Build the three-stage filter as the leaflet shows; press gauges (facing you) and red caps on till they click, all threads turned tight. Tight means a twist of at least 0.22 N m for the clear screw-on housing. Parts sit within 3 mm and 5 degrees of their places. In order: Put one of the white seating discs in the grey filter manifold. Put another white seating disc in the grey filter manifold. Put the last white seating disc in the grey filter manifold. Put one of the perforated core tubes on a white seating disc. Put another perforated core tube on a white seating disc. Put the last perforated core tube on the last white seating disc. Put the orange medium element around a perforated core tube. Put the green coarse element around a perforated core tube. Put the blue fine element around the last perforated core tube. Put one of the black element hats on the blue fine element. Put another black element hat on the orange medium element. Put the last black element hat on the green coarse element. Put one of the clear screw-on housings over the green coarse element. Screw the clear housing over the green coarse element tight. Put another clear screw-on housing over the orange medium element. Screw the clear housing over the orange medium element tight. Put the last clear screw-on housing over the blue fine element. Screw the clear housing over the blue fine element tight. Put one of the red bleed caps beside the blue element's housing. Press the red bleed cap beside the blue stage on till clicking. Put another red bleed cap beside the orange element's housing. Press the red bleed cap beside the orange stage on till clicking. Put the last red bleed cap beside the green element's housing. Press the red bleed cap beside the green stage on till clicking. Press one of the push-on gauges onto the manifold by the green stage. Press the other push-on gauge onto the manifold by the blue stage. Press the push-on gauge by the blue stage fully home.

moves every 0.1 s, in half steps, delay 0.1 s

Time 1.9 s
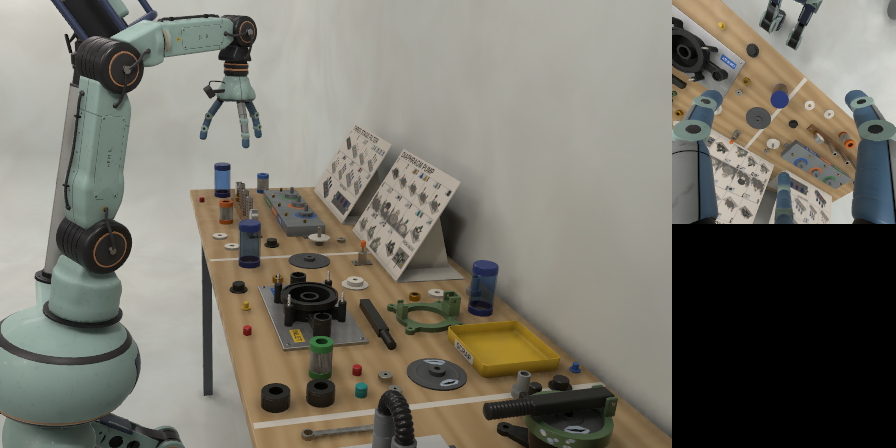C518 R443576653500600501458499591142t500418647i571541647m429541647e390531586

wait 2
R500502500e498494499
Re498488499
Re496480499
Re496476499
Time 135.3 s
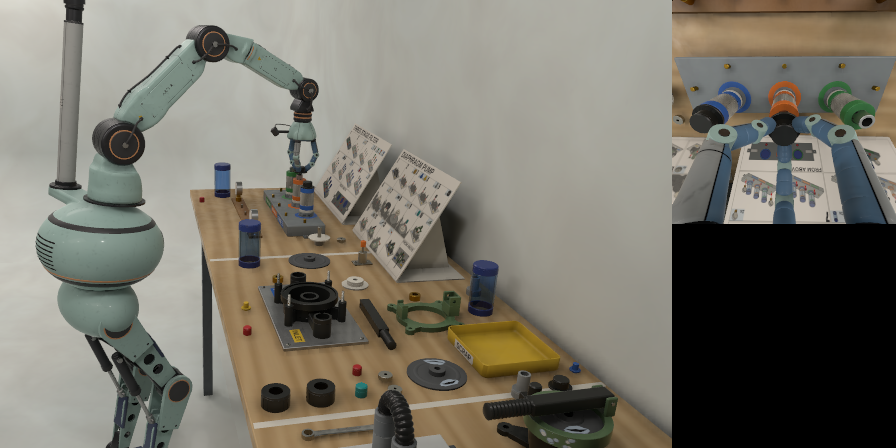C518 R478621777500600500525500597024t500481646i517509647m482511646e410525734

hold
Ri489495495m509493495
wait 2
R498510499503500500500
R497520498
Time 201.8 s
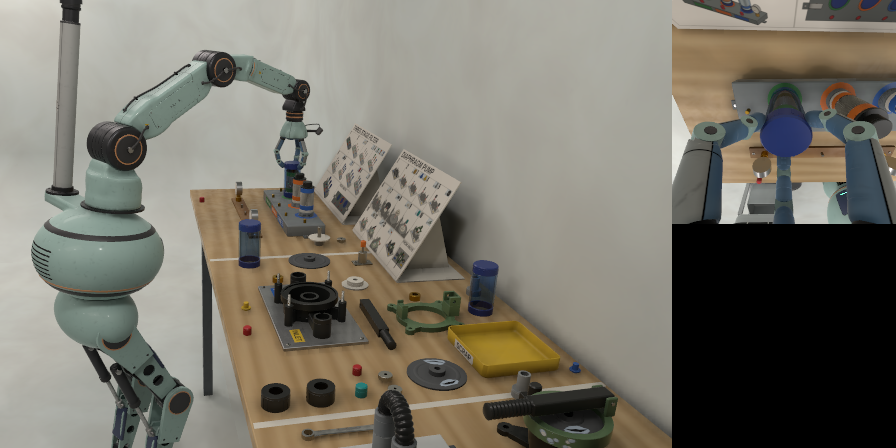C518 R470625804500600500457500410051t500469646i531517646m470517646e413543741

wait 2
R504498498i473485488
hold
Rt500517494i479489492m521489492
Rt500506498i493496498m507496498
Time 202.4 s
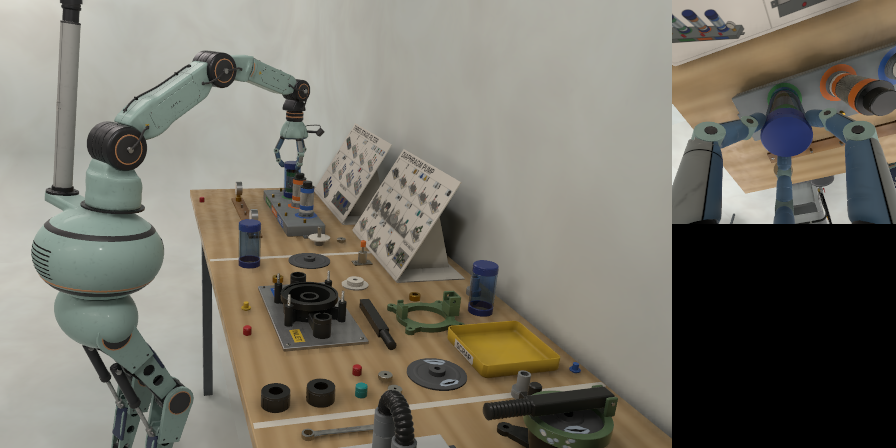C518 R470625804500600499447499415051t500469646i531517646m471518646e413543741

R504500498500498500500t500499500i501500500m499500500
R504500498500494500500t500497500i503501500m498502500
R502500497501484498500t500495500i504502500m496503500
R501500498500444500500t500492500i505503500m496503500
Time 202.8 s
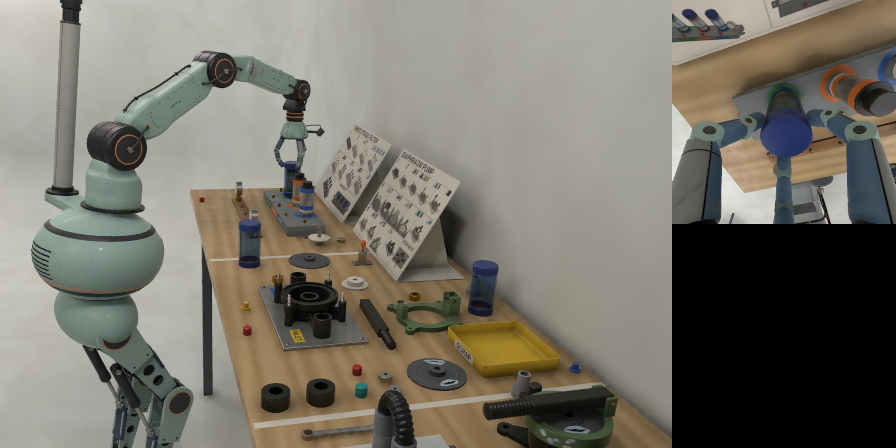C518 R470624804500600499449499414056t500467646i533518646m468518646e414544741

R500498500502404501500i502502500m496503500
R500500500502384501500t500496500i500501500m499501500
R500500500500382500500
R500500500500380500500m501499500
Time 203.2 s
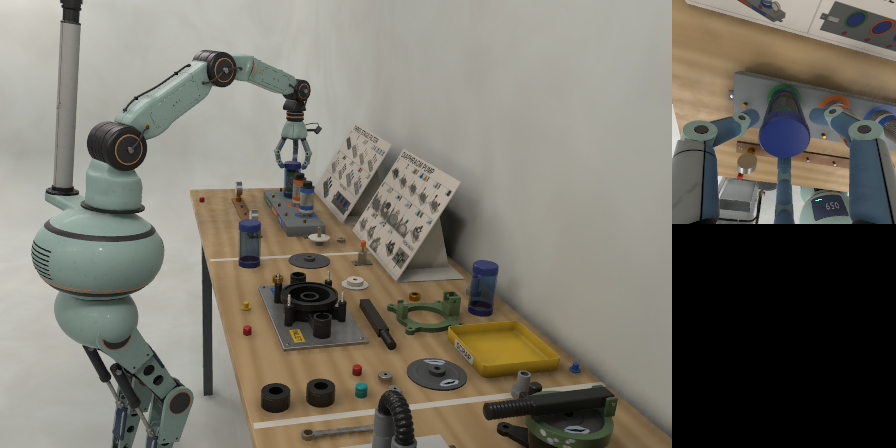C518 R470624804500600500519500402067t500459646i536520646m464521646e413543741

R500500500500382503500
R500500500500382503500
R500500500500382500500
R500500500500382500500
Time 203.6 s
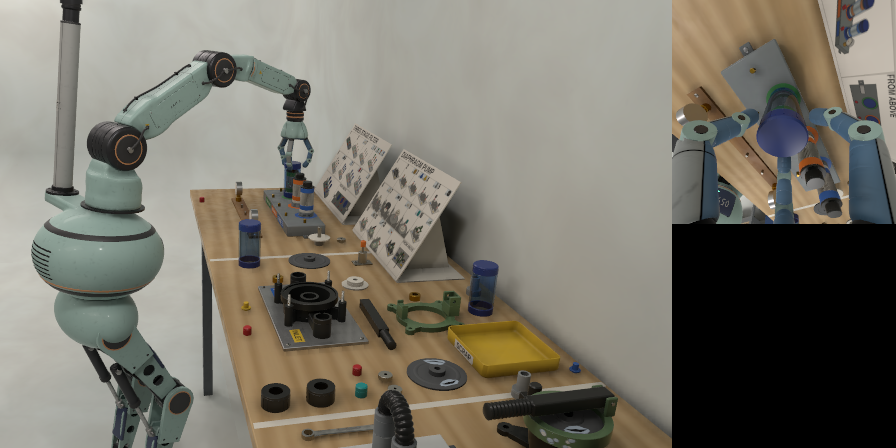C518 R470624804500600500588500453066t500459646i536520646m465521646e413543741

R500500500502382501500
R500500500500382503500
R500500500500382500500
R500502500500382500500
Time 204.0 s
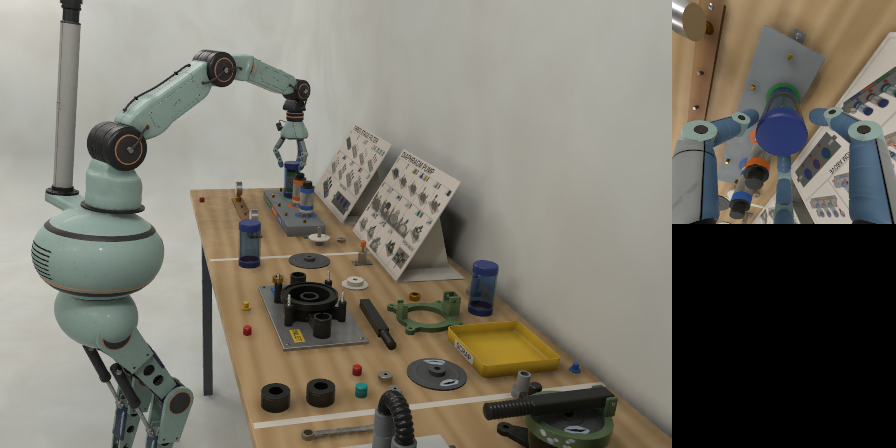C518 R470624804500600500592500539066t500459646i536520646m465520646e413543741

R500500500500380500500
R502500501500382503500
R500500500500380503500
R500500500500380500500
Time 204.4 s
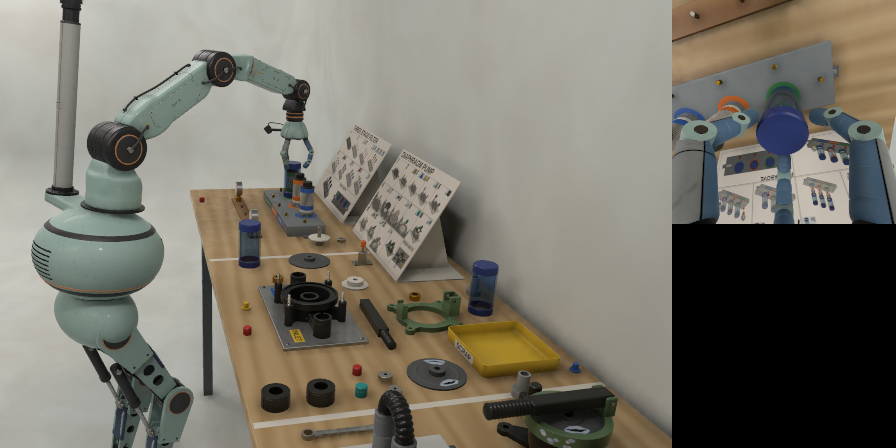C518 R470625804500600500527500596066t500459646i536520646m465520646e414543741

R500498500500382500500
R500500500500382500500
R500502500500384500500
R500500500500382500500
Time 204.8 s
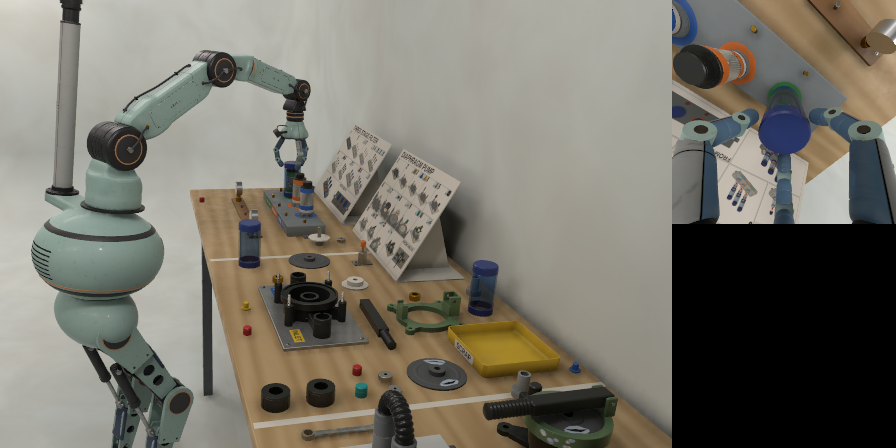C518 R470624804500600500451500587066t500459646i536520646m465520646e414543741

R500500500499382502500
R500500500500382503500
R500500500502382501500
R500500500502382501500
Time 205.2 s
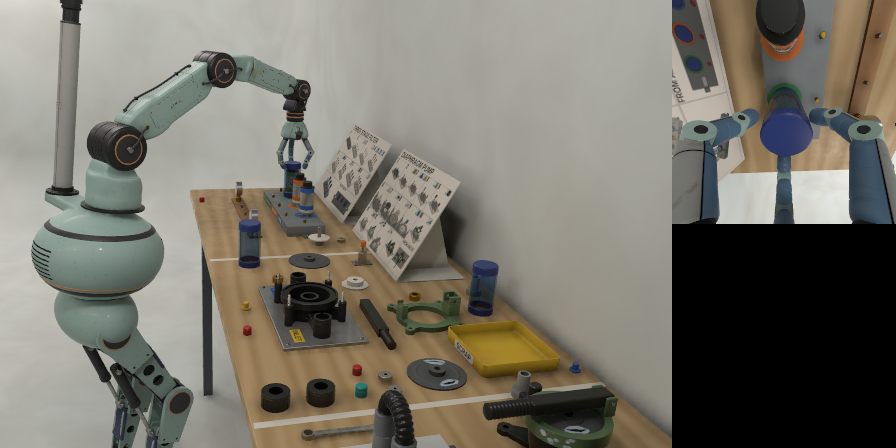C518 R470625804499600500400499505066t500459646i536520646m465520646e414543741

R497500500500390500500
R500500500500430500500
hold
R500500500500498500500
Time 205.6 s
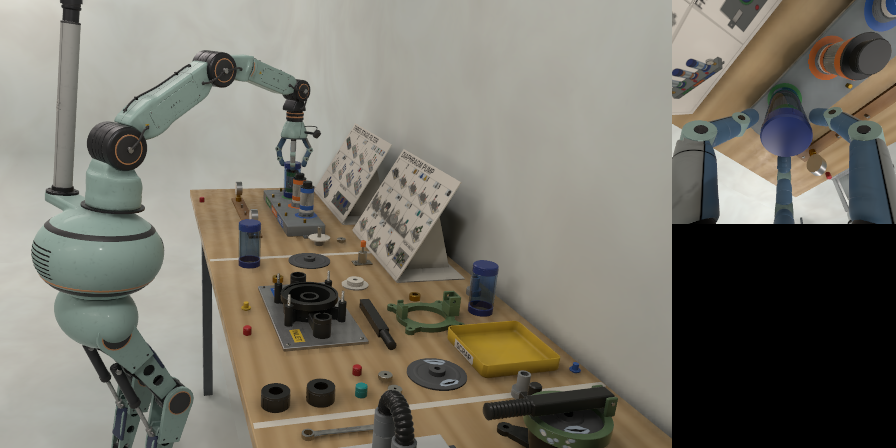C518 R470624804500600500417500445066t500459646i536520646m465520646e414543741

hold
Rt500505500i496498500m504497500
hold
R500500500500502500500i496498500
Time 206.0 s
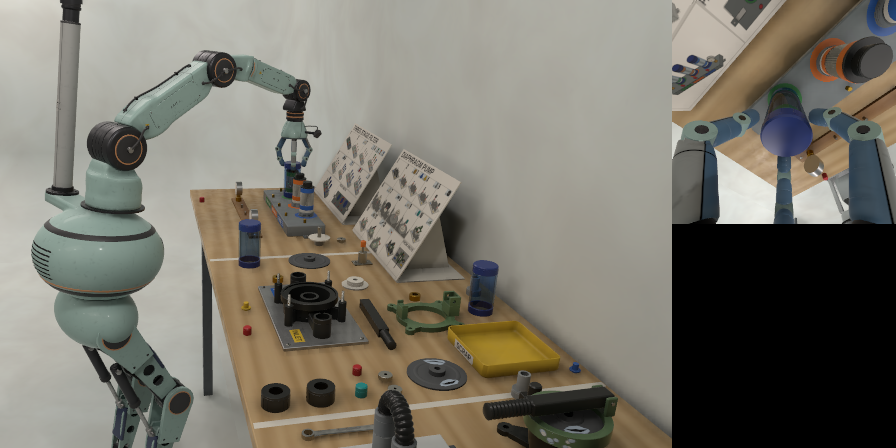C518 R470624804500600500417500445060t500463646i533519646m467519646e414543741

R500500500500506500500t500505500i496498500m504498500
R500500500500510500500t500505500i500501500m500501500
R500500500500518500500m500501500
R500502500500532500500t500502500m499500500
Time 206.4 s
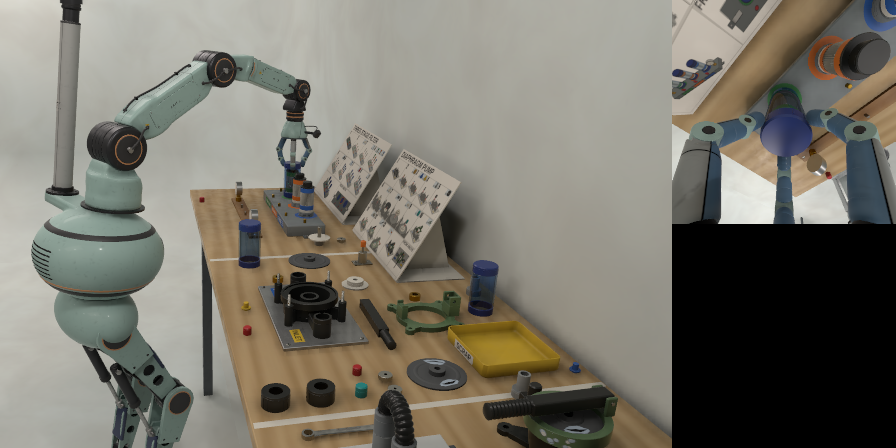C518 R470624804500600500412500452056t500467647i533519647m468519647e414543741

R500502500500566500500t500507498i489493497m511493497
R500500500500598500500t500515494i478487492m521487492
R500500500498614499500t500522491i470483487m528484487
R500500500498616499500m525485488
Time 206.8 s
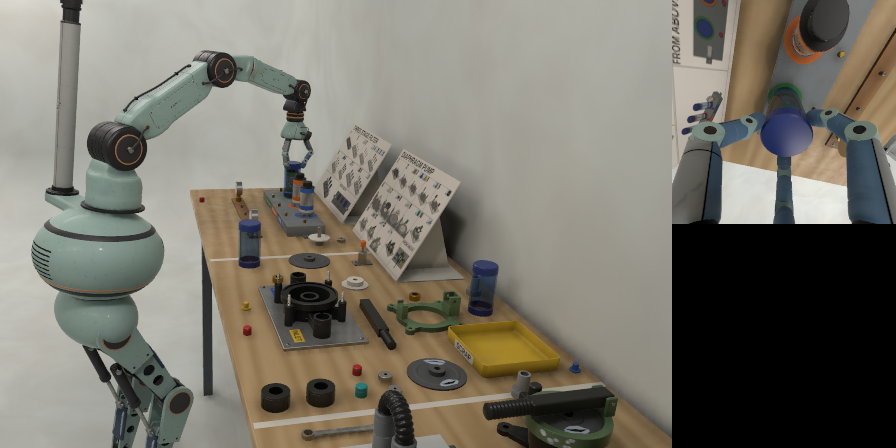C518 R470625804500600500401500515052t500469646i532518646m471517646e414543741

R500500500500616500500
R499498502501616498500i471485488m524486489
R499498502500616497500
R498500503498616499500
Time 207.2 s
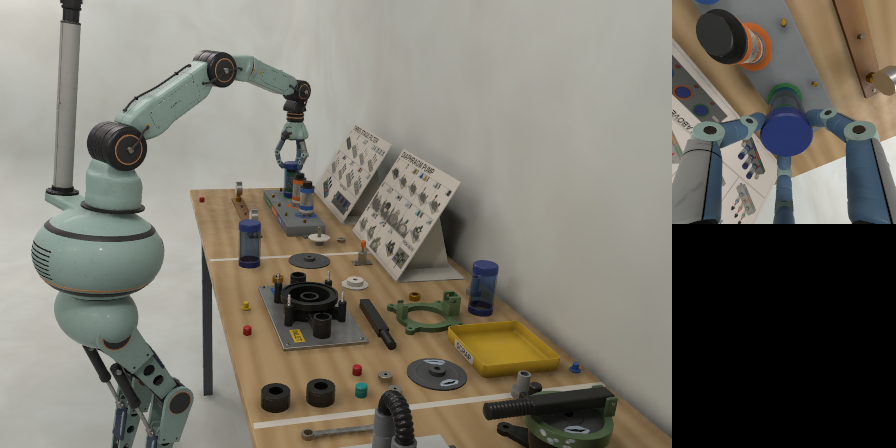C518 R470625804500600500448500585051t500468646i532517646m472516646e414543741

R499500504500616500500
R499498504501616498500
R499498504500616497500
R501500506500616497500
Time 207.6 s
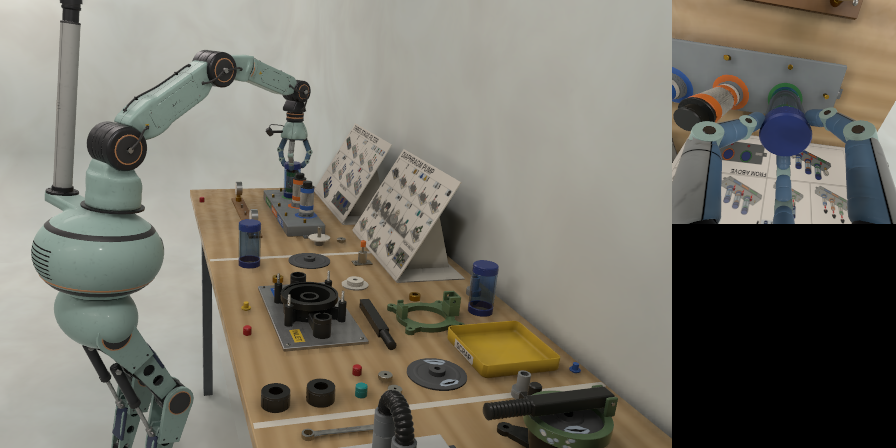C518 R470625803500600500532500595051t500467646i532516646m471515646e414543741

R501500506501616498500
R501498506501616498500
R502498507501618498500i474486488
R504500505500616497500
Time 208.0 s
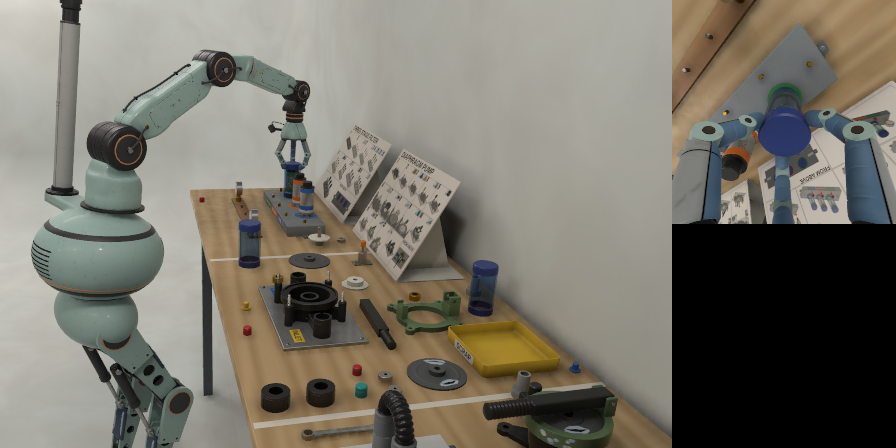C518 R470625804500600500593500536051t500467646i530516646m470514646e413543741

R504500505498616499500
R504498505501616498500
R505498504500618497500
R505500504500616497500i476485489m527490488
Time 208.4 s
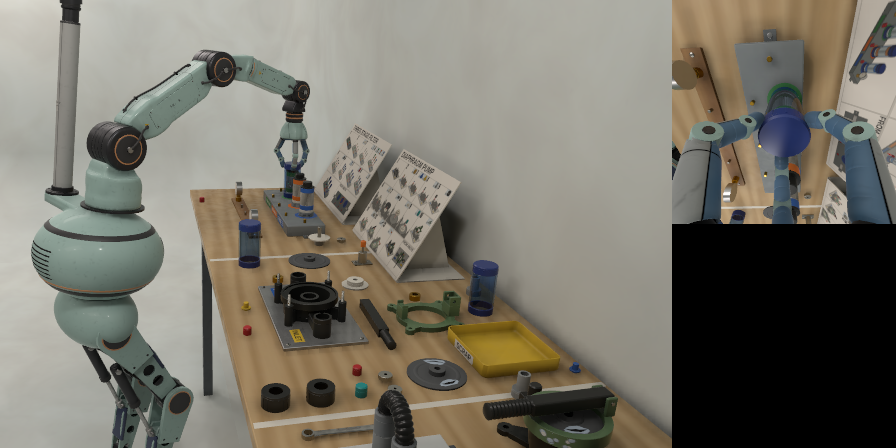C518 R470625804500600500587500451051t500467646i529517646m470514646e413543741

R505500504500614497500
R505498504501616498500t500523491i477484489m528490488
R506498502501618498500
R506500502498618499500
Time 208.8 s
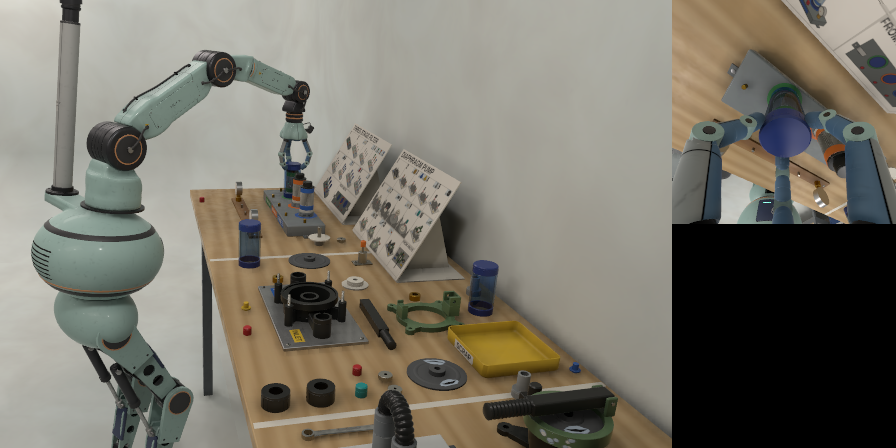C518 R470625804500600500519500402051t500468646i530517646m470515646e413543741

R504500501498616499500i476482489m527488488
R504498501500608497500
R506498499500568497500
R504498498500524500500
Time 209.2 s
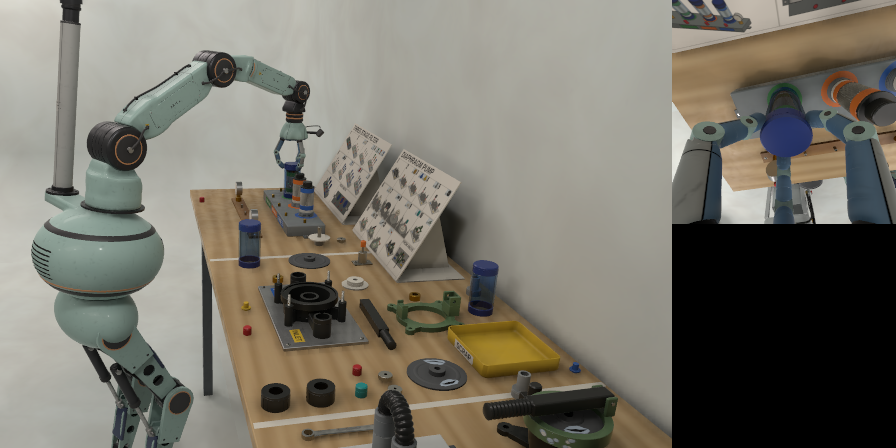C518 R470626804500600500449500414051t500469646i531517646m471517646e413543741

hold
hold
Rt500516494i480486492m520489492
R503498500500496500500t500506498i493495498m507496498
R504498498500494500500t500499500i501500500m499501500
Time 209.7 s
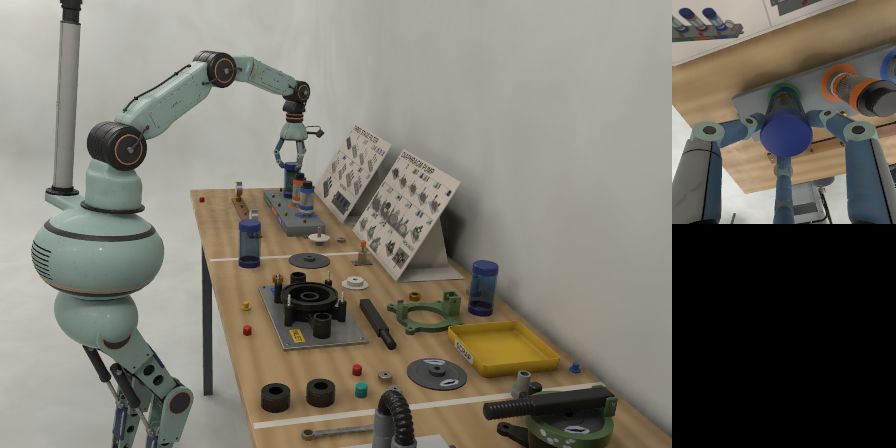C518 R470625804499600500448500415052t500468646i531518646m470516646e414544741

R504498498501486498500t500497500i503501500m498502500
R503500500500450500500t500495500i505502500m497503500
R503500500500410500500t500493500i505503500m497503500
R500500500500394500500i502502500m497503500
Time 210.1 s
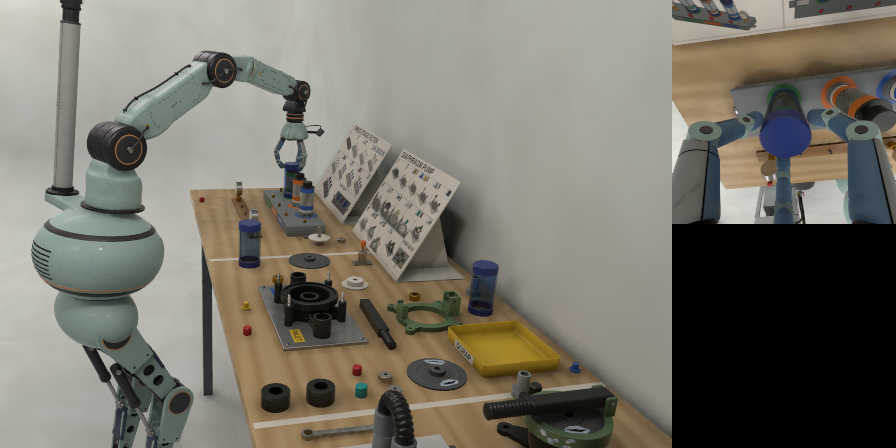C518 R470625804500600500472500404060t500464646i535519646m466519646e414543741

R500500500502394501500
R500500500502392501500i499500500m499501500
R500500500500392500500
R500500500500394500500
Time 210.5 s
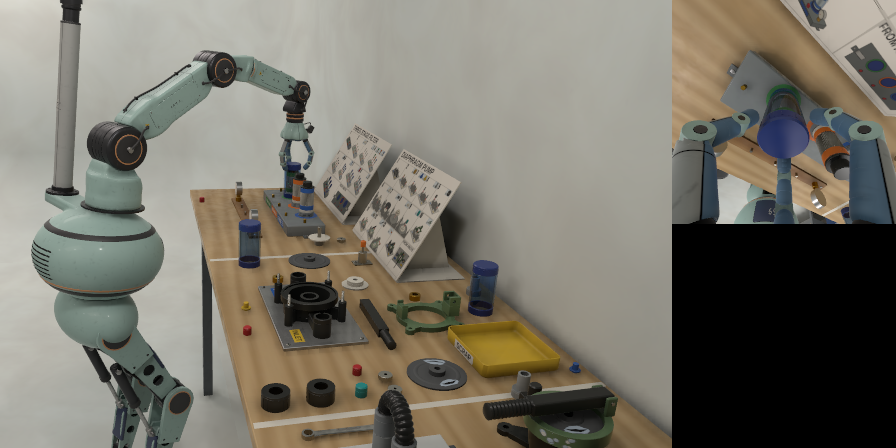C518 R470625804500600500550500414066t500460646i536521646m465521646e414543741

R500500500499392502500
R500500500500392503500
R500500500502390501500
R500500500500392500500
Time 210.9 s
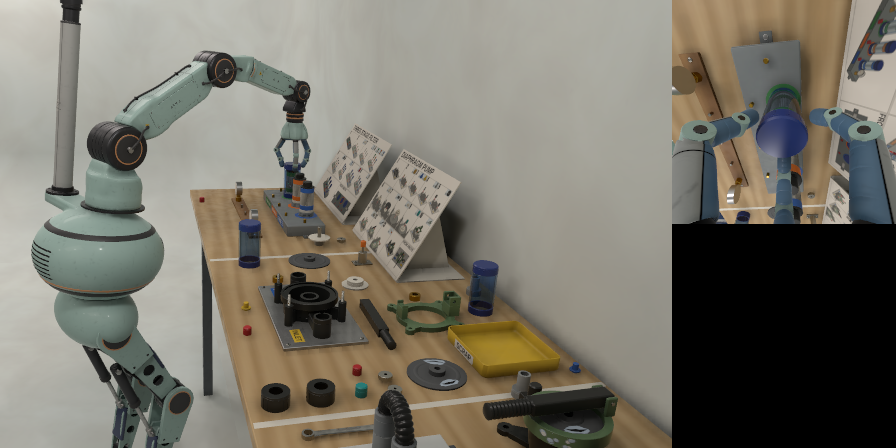C518 R470625804500600500599500488066t500460646i536521646m465521646e414543741

R500500500500394500500
R500502500500390503500
R500500500500392503500
R500500500500392500500
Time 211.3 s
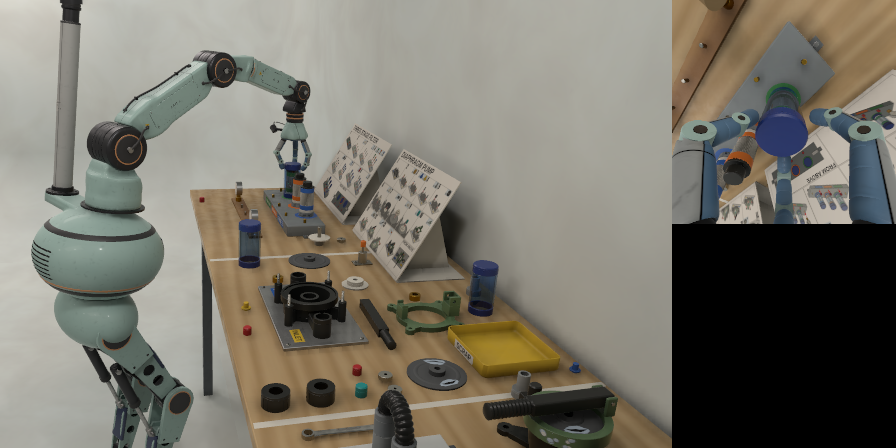C518 R470626804500600500577500563066t500460646i536521646m465521646e414543741

R500500500500392500500
R500500500500392500500
R500500500500402500500
R500500500500438500500
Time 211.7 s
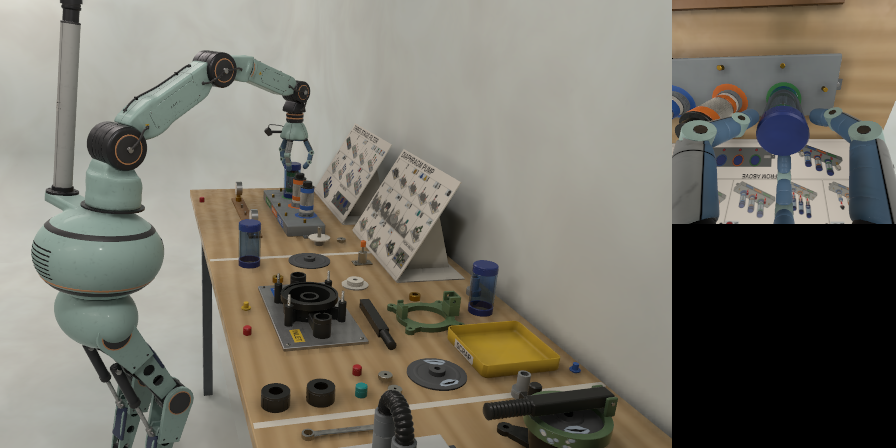C518 R470625804500600500509500600066t500460646i536521646m465521646e413543741

R500500500500478500500
hold
R500500500500500500500
hold
Rt500504500i496498500m504497500
hold
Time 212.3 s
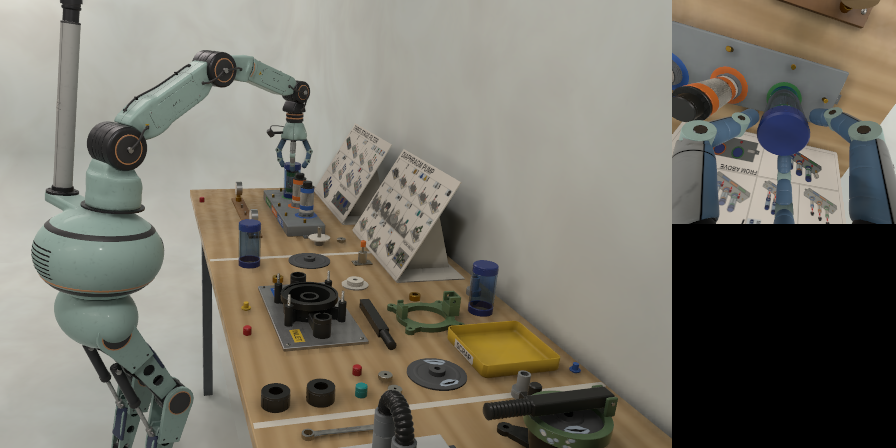C518 R470626804500600500499500600065t500460646i535520646m465520646e413543741

R500500500500502500500i496498500
R500500500500506500500t500504500i496498500m504498500
R500500500500510500500t500499500i496498500m504498500
R502500501500518500500i501500500m504498500
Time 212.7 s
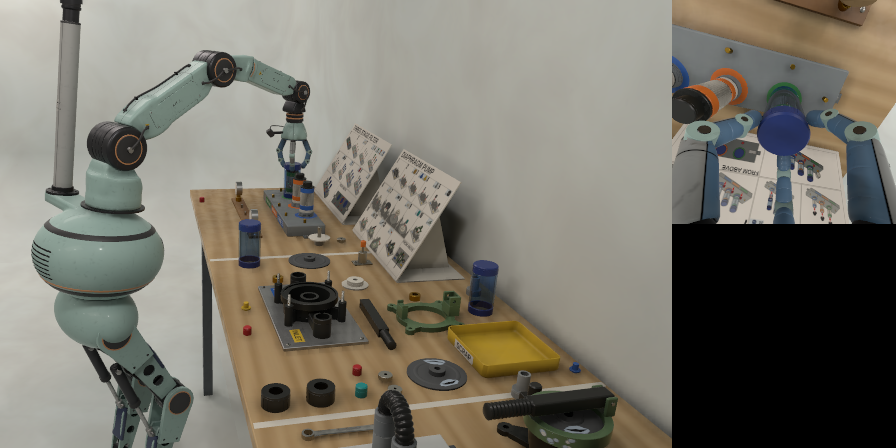C518 R470626804500600500503500600056t500463646i532518647m470517646e413543741

R502500501500532500500i501500500m504498500
R500500500500562500500m504498500
R500500500500590500500t500499500m504498500
R500500500500602500500t500505499i494497498m505496498
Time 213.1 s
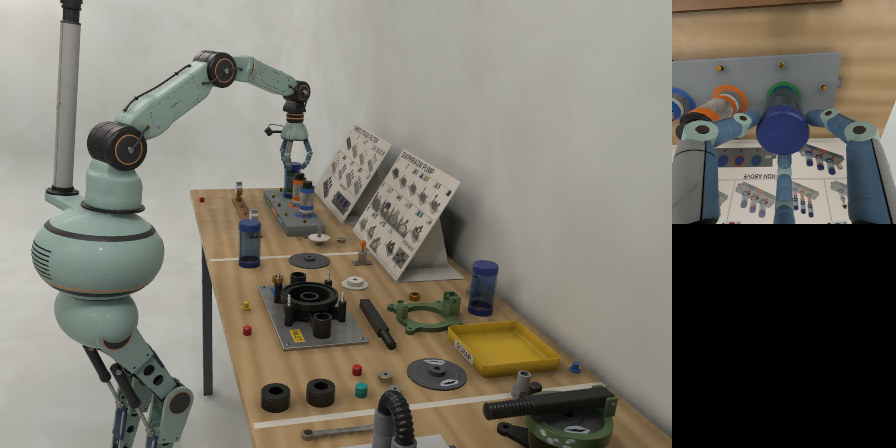C518 R470625804500600500546500589057t500461646i532518647m473517647e414543741

R498502499500604500500t500514497i483490495m515489494
R497500500500606500500t500522493i474485489m523484487
R497500500498604499500t500523493i475485489m525482486
R499500502498606499500i477486489
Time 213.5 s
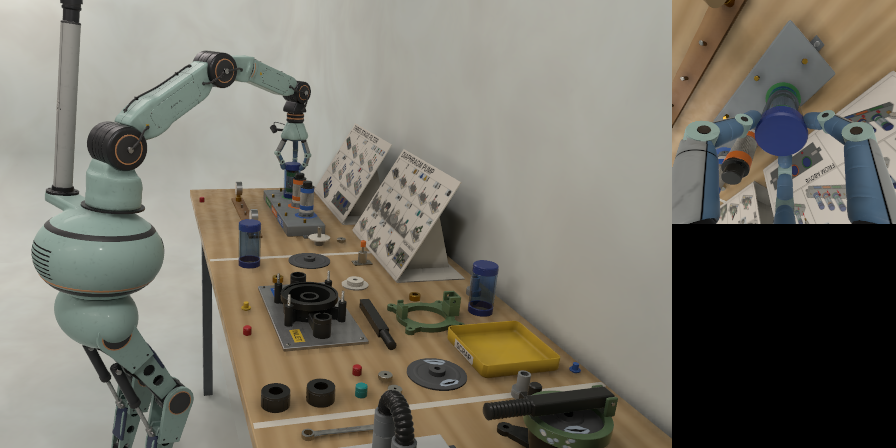C518 R470626804500600500595500530051t500463646i528517645m474517646e414544741

R499500502501606498500m525482486
R498500503501606498500
R498500503500606500500
R499500504498606499500
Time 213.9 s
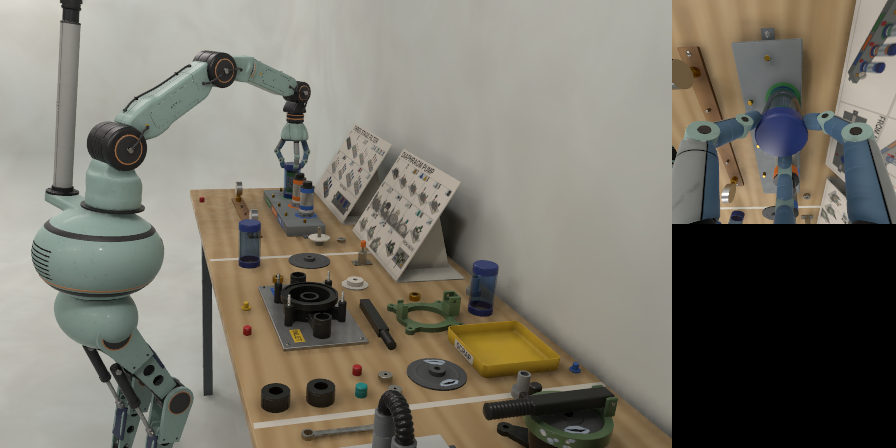C518 R470626803499600500588500453051t500464646i527517645m473517646e414543741

R499500504500606497500
R500500507500604497500t500521493i479485490m525481486
R500500507501598498500i478485490m525479486
R502500507501562498500t500520493i476487489m523476486
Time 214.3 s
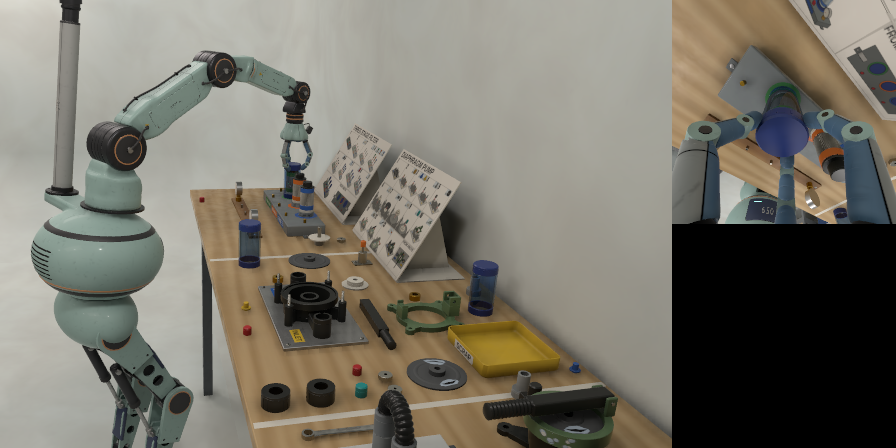C518 R470626803500600500531500405051t500465646i529514645m476521646e414543741

R502498507500524500500i474489489m521473486
Ri473493489m519470486
hold
Rt500515495i479495493m517477489
R500500503t500505499i493498499m506493498
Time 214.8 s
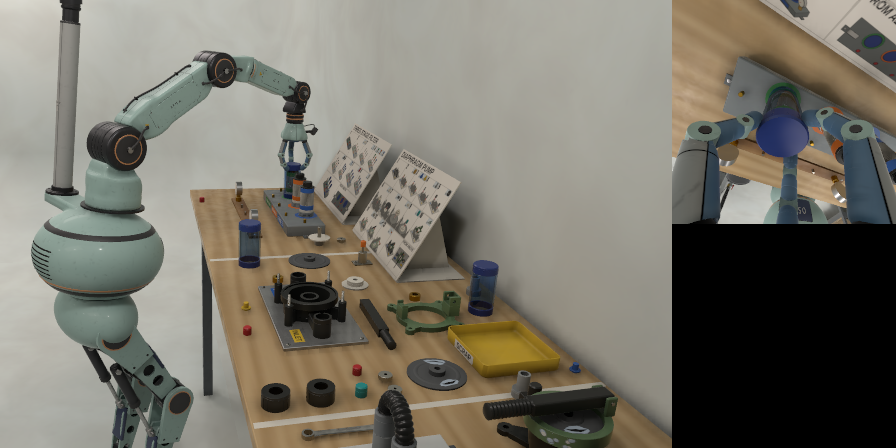C518 R470626803499600500522500403051t500465646i530513645m477523646e414543741

R500500500501504498500t500499500i501500500m499500500
R500500500t500497500i503501500m497501500
Rt500495500i504502500m495502500
Rt500493500i505506500m489502500
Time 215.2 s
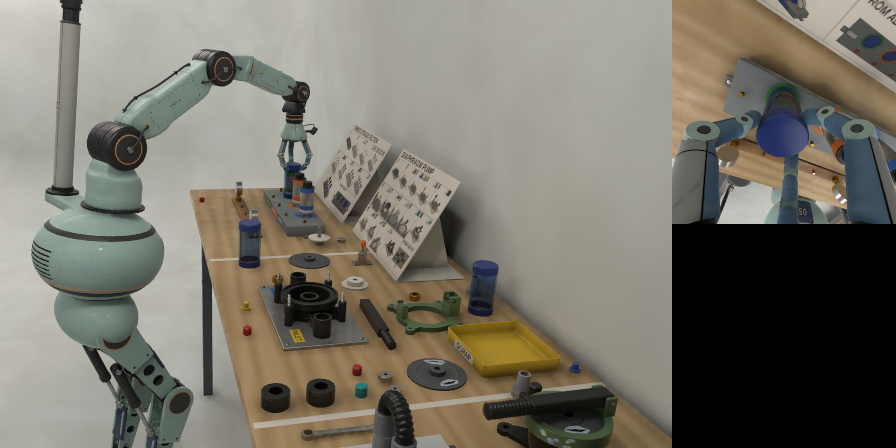C518 R470626803500600500521500402057t500462646i533514646m476525646e413542741

Rt500495500m488498500
Rt500499501i502505501m491496501
hold
R500496500
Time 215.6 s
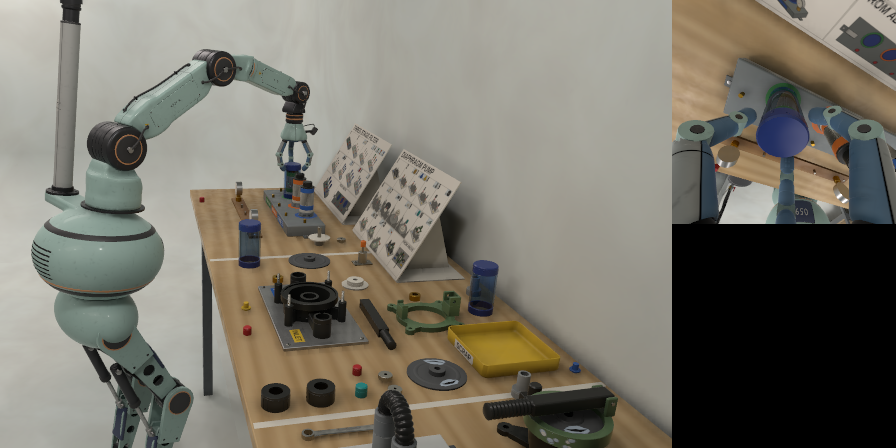C518 R470626803500600500521500402069t500457646i536519646m465524646e413542741

R500474497500498500500i500501500m500498500
R499452492500492500500
R495446459500478500500
R491456424500462500500
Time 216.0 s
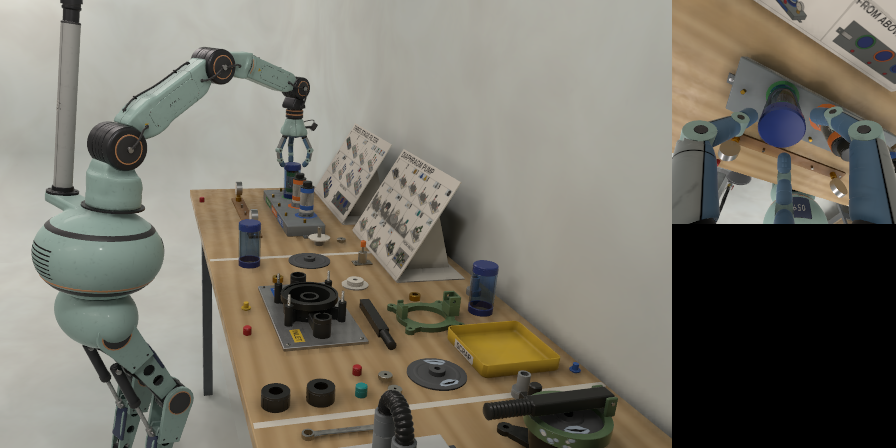C518 R470621803500600500523500403069t500458647i537521647m463521647e412540739

R488468402500454500500
R487482396499452502500
R488492395499452502500
R486496393499452502500
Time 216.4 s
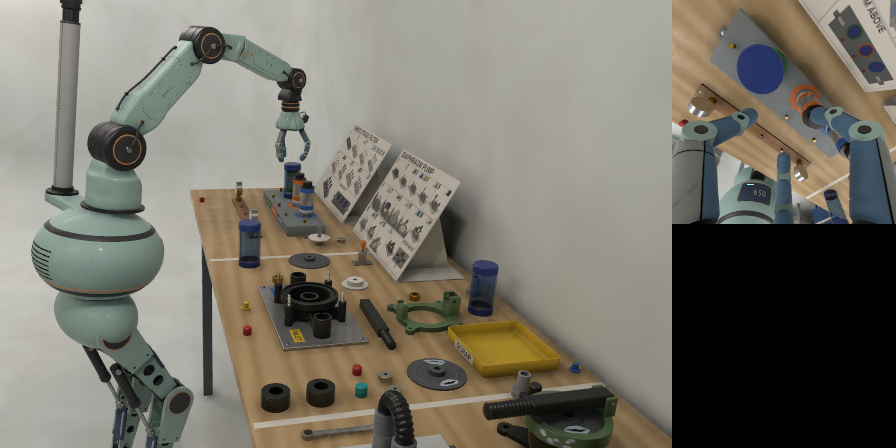C518 R467614783501600501553500415068t500458647i537521647m463521647e407524727

R485498392499452502500
R486498393499452502500
R488500395499452502500
R487500396499454502500
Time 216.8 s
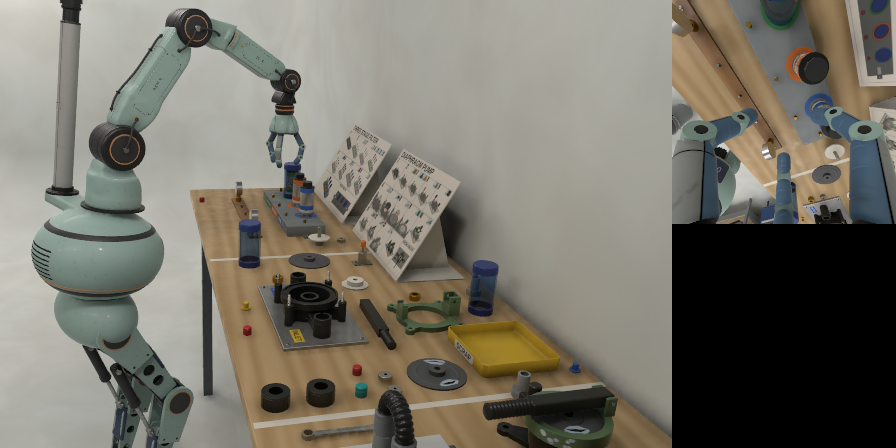C518 R464613760500600501579500439068t500458647i537521647m463521647e401514713

R487500396497454500500
R488500395498452499500
R488500395500452500500
R486500393499452502500
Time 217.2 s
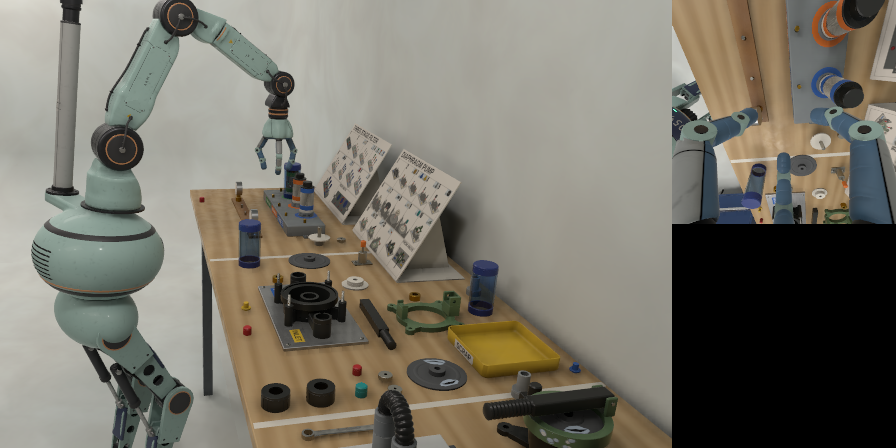C518 R461613734501600501597500475068t500458647i537521647m463521647e392506701

R488500395499452502500
R487500396499452502500
R487500396497452500500
R487500396497454500500
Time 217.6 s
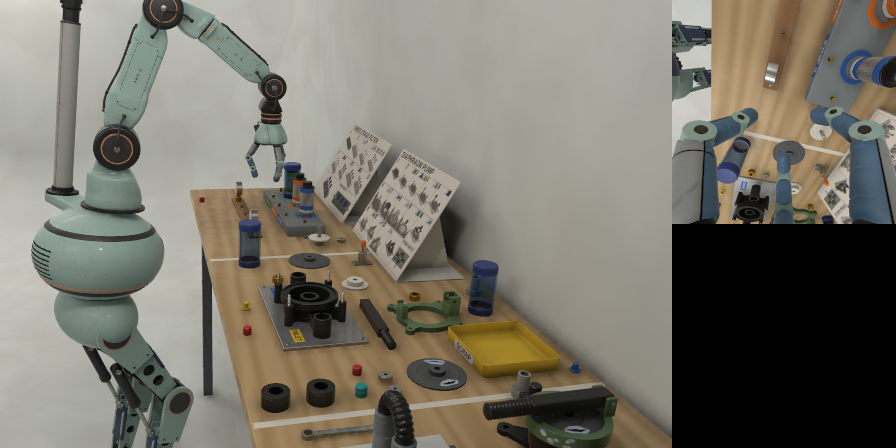C518 R458614711500600501599500512068t500458647i537521647m463521647e387503694

R488500395499452502500
R488500395500452500500
R488502395498452499500
R488506395497452500500
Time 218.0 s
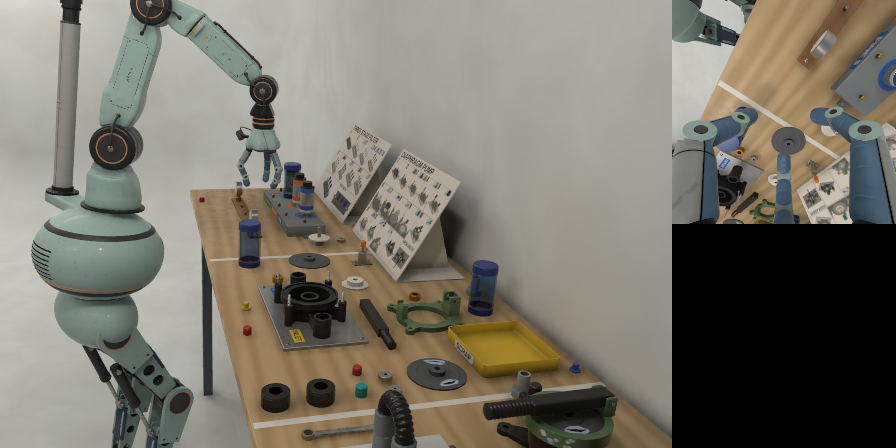C518 R455614691500600501591499542068t500458647i537521647m463521647e384501690

R488510395497452500500
R491518397497454500500
R491532414499458502500
R493542435499464502500
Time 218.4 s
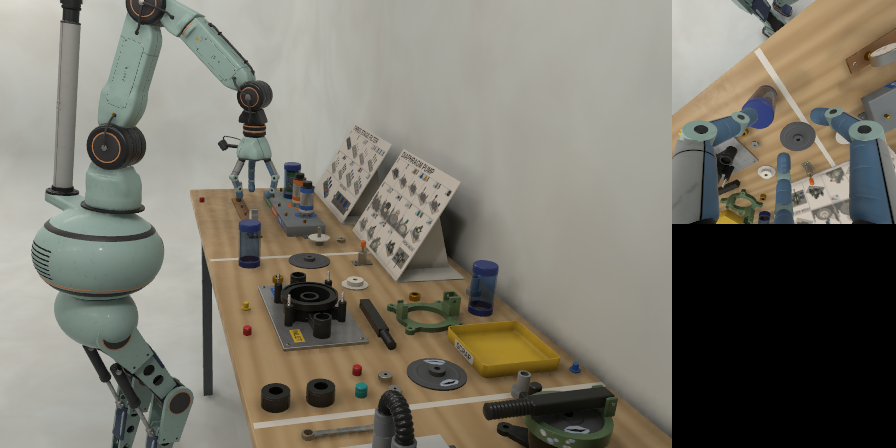C518 R452617666500600501568499574068t500458647i537521647m463521647e387502685

R498536466498480499500
R501526488498494499500
R501514498
R502506501
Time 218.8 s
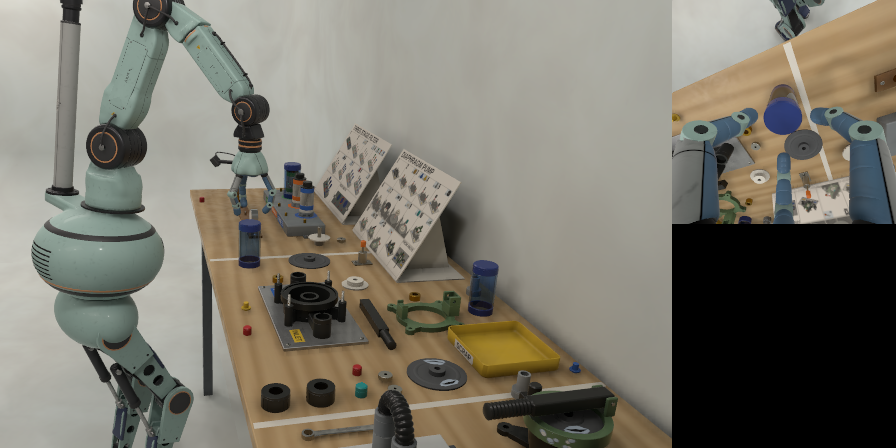C518 R451624659500600501557499582068t500458647i537521647m463521647e391503682

hold
hold
hold
R504516498
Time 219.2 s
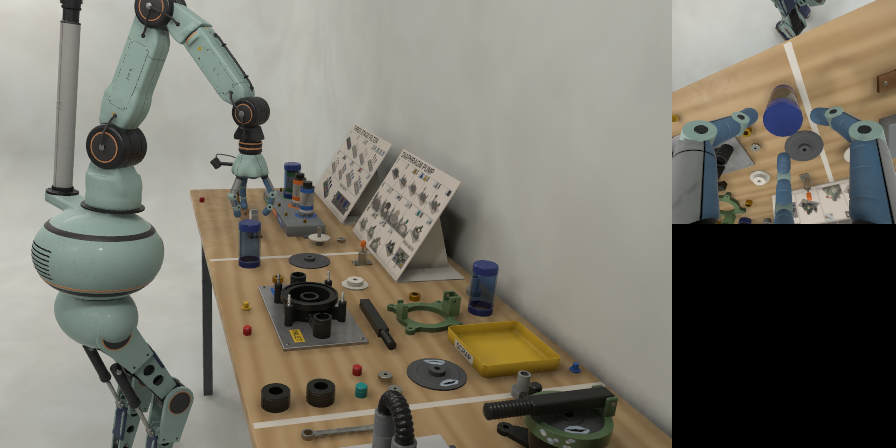C518 R452624659500600500558500582068t500458647i537521647m463521647e391503682

R505532496
R504540498
R503538500
R500528500
